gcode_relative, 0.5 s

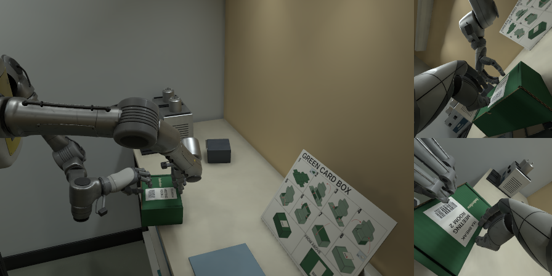R 628 -40 912, -1 -2 -100, 2 100 -2, 26, tips 15 29 134, 25 71 135, 7 73 136, -11 72 131. L 500 -38 940, 58 42 -70, -76 -1 -64, 19, tips 16 -33 134, 25 -68 135, 7 -68 135, -11 -68 131. Base. Camera 376 -1119 1651, 29 85 -43, 95 -32 -1

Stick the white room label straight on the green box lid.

T1 G91 G1 X39.5 Y-0.2 Z-0.9 A0.0 B0.0 C0.0 S27.7
T1 M100 (middle) 0.0 -1.4 -1.1
T2 G91 G1 X0.6 Y0.1 Z-0.3 A0.0 B0.0 C0.0 S19.4
